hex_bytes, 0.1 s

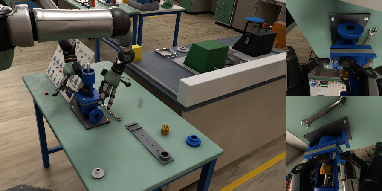R -154 655 1095, -48 87 -12, 24 0 -97, 21, tips 0 -20 129, 23 102 130, 0 19 131, -23 102 129. L -270 656 1117, 24 86 -45, 88 0 47, 21, tips 0 20 129, 23 -101 131, 0 -18 131, -23 -102 130. Base. Camera 778, 4 50 86, 100 -7 0

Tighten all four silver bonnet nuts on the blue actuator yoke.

800800800800800800D538008008008008008008008008008008008007F68087FE73680C6AED55800800800800800800800800800800800800800800800
